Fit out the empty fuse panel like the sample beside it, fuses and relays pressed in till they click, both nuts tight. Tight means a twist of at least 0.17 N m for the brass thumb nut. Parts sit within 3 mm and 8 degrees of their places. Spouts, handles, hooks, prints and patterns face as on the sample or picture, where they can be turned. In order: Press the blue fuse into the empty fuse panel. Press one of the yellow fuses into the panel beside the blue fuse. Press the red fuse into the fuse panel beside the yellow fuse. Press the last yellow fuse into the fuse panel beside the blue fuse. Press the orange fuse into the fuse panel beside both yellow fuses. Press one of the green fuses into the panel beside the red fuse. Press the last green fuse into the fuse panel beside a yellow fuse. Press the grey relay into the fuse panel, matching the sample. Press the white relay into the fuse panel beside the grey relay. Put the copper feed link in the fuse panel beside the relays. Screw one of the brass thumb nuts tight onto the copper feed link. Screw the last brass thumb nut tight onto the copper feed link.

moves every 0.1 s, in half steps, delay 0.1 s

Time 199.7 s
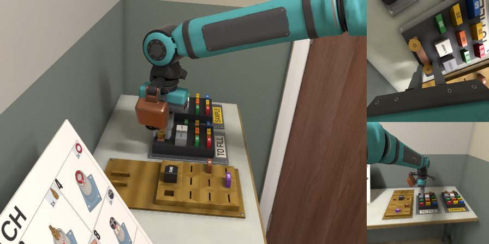C527 R495620461500600500593500464024

R502498499500648500500
R501498499500648500500
R501498498500648500500
R503498499500648500500
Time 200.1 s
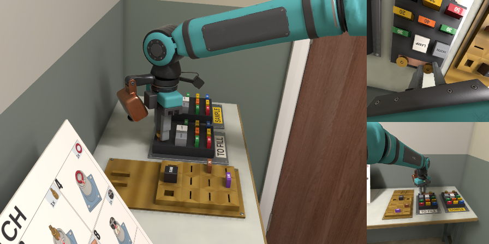C527 R495620461500600499538499407024

R502498498500648500500
R502498500500648500500
R502498500500648500500
R502498499502648499500
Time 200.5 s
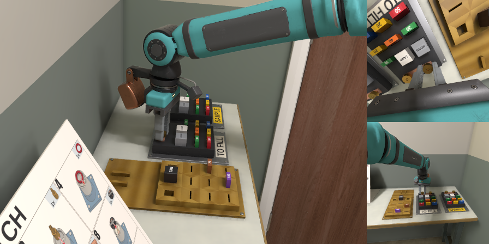C527 R495620461500600499458499409024

R502498499502648499500
R501498498501648498500
R503498499500648500500
R502498501500648500500
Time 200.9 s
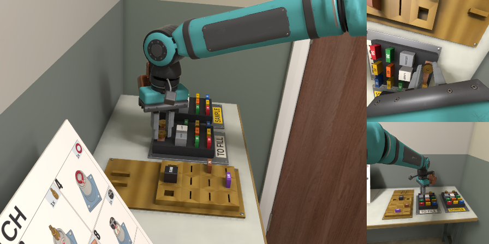C527 R495620461500600500405500469024

R502498500500648500500
R502498500500648500500
R502498499500648500500
R502498499500648500500
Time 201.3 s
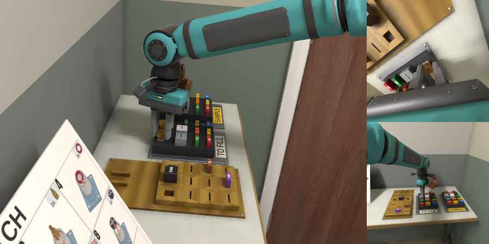C527 R494620461499600500413500549024

R503498500500648500500
R503498500500648500500
R503498499500642500510
R502498499500604500507
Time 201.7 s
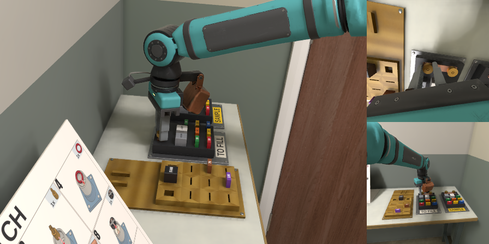C527 R494620461499600500477500597024

hold
hold
R502496500500498500500
R502496500500458500500
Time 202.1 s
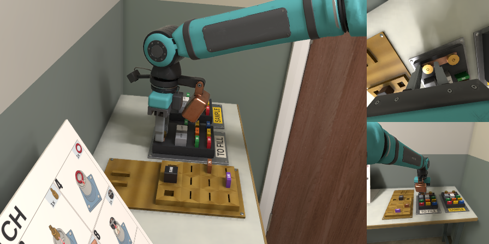C527 R494620461500600501522500598031

R502496500500416500500
R502498500500382500500
R502498498500368500500
R502498498500364500500
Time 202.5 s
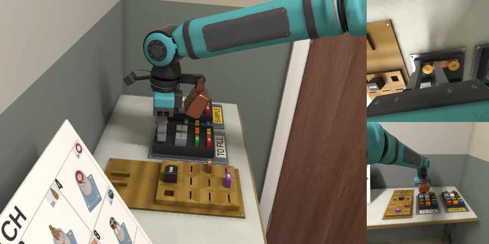C527 R494620461500600500487500599031

R503496499500364500500
R503496499500364500500
R503496500500364500500
R502498499501362502500
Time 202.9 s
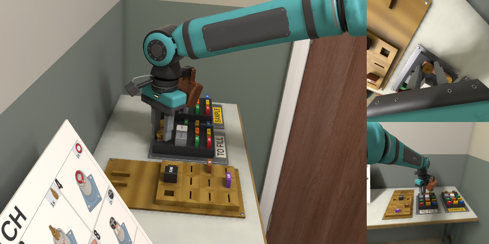C527 R494620461500600500423500564031

R502498499501362502500
R501498497501362502500
R502496498500364500500
R502498498500364500500
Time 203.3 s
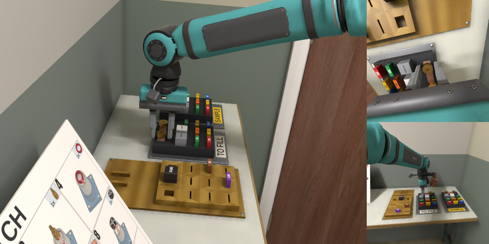C527 R494620461500600500400500493031

R502498499500364500500
R503498499500362500500
R503496500500362500500
R503496500500362500500
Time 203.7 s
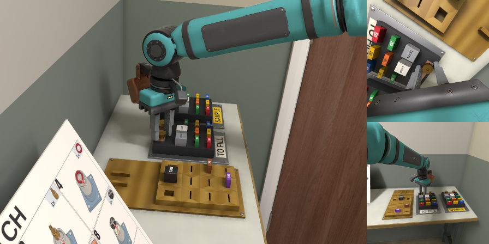C527 R494620461500600500433500426031

R502496499498364501500
R502498499498364501500
R502498498500364502500
R502498498500364502500
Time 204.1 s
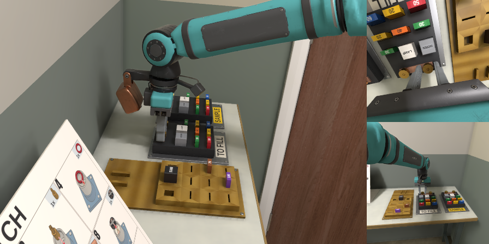C527 R494620461501600500503500400031

R502496498500370500500
R503496499500404500500
hold
hold
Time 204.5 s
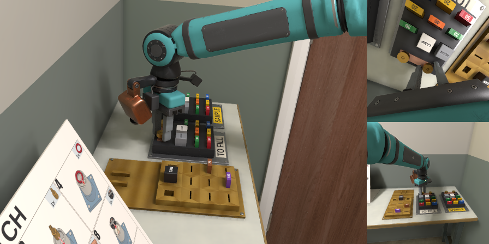C527 R494620461500600500567500426031

R503498500500496500469
hold
hold
hold
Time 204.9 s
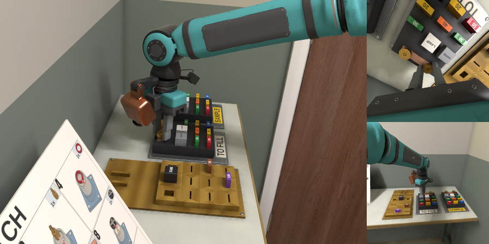C527 R495620461500600500574500432024

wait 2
R501498499500542500500
R501498499500584500500
R501498499500620500500
R503498500500632500500
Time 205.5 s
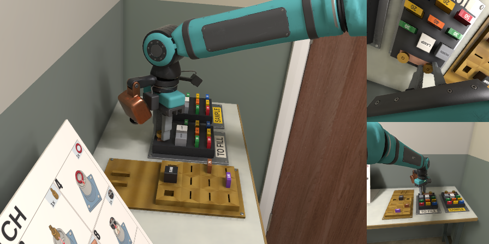C527 R495620461500600500554500416024

R503498499500634500500
R503498499500634500500
R502498498500634500500
R502498500500634500500
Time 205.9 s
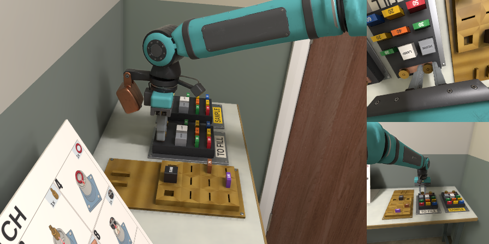C527 R495620461500600500483500401024

R502498499500636500500
R502498499500636500500
R502498499500636500500
R501498499500634500500
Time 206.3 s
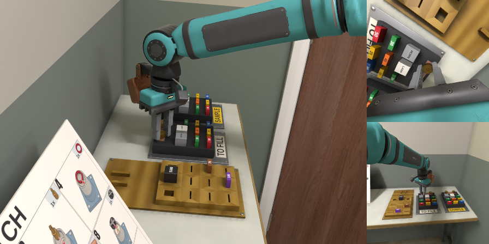C527 R495620461500600500420500439024

R503498499500634500500
R503498499500632500500
R502498500500616500500
R502498500500596500500
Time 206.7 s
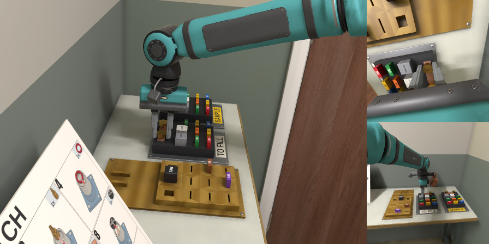C527 R494620461500600500400500509024

R502498500500580500500
R502498499500572500500
R502498499500570500500
R502498499500568500500
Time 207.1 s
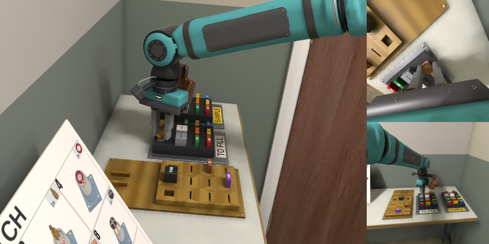C527 R494620461500600500415500553024

R502498499500570500500
R502498499500570500500
R503498500500570500500
R503498500500570500500
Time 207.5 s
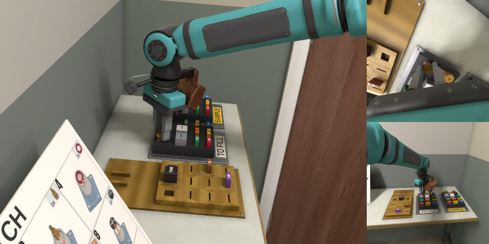C527 R494620461500600500442500581024

R503498499500570500500
R503498499500568500500
R503498499500556500500
R501498498500542500500
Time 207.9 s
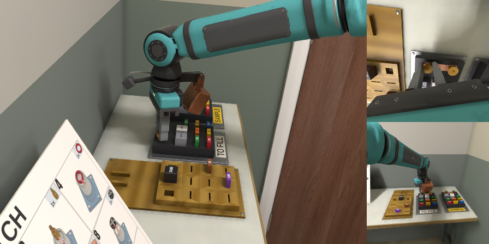C527 R495620461500600500476500597024

R500498500500530500500
R500498500500524500500
R502498500500524500500
R502498500500524500500
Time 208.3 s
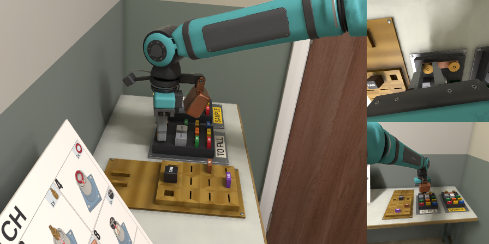C527 R494620461500600500493500600023

R502498500500524500500
R502498500500524500500
R502498500500526500500
R502498500500526500500
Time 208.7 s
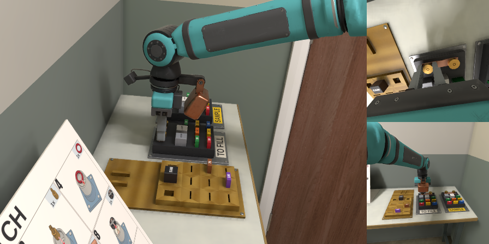C527 R494620461500600500506500600023

R502498500500496500500
hold
hold
hold
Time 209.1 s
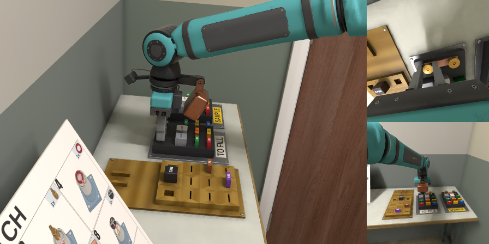C527 R494620461500600500507500600023

hold
R502496500500510500500
R502496500500520500500
hold
R502498500500514500500
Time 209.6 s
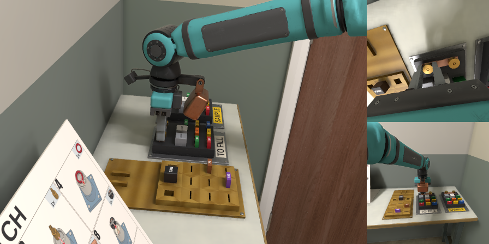C527 R494620461500600499509501600024

hold
hold
hold
R502498500502502502510
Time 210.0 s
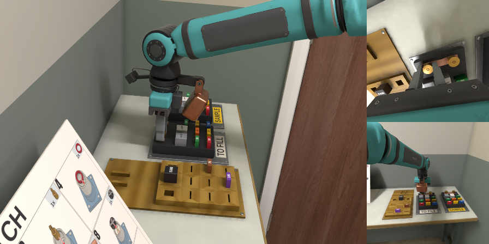C527 R494620461500600499514501599024

R502494500
R502474500
R506446499
R519414505
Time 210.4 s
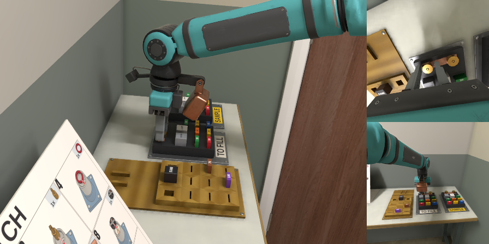C527 R494618461500600500515500599034

R532394513500500500511
R546398521
R548416523
R537450519
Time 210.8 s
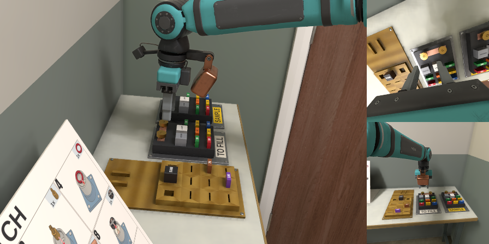C527 R499603463500600500515500599045

R522474509
hold
hold
hold
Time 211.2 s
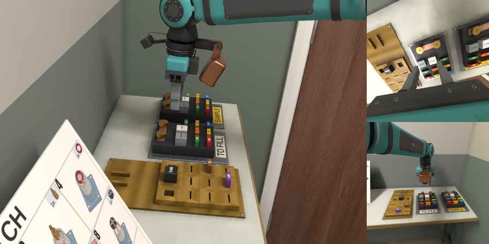C527 R502599465500600500515500599045

hold
hold
hold
hold
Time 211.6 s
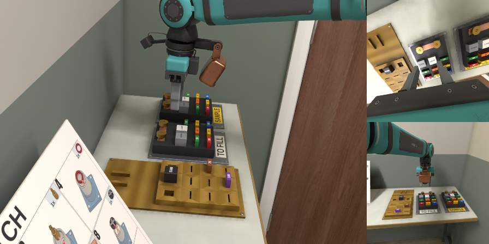C527 R503599465500600500515500599045

hold
hold
hold
hold
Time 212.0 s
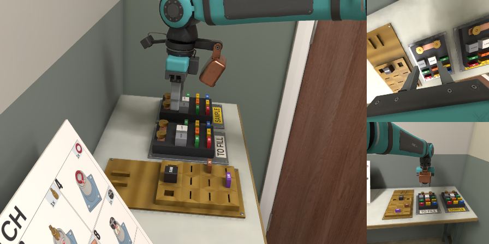C527 R503599465500600500515500599045

done
